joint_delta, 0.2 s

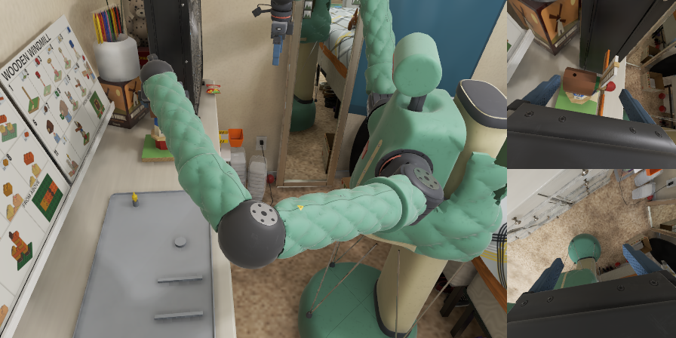R joints -12 133 47 124 -41 87 -125, 493 -227 1238, 0 0 -100, 0 -100 0, 110. L joints 113 46 -94 101 122 -56 -21, 797 72 1167, 20 -68 -71, -96 -29 0, 110. Torso joints 525. Base. Camera 403 1045 1714, 9 -79 -61, -99 -15 5

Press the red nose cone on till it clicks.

L491490497501489513507500 B500500500
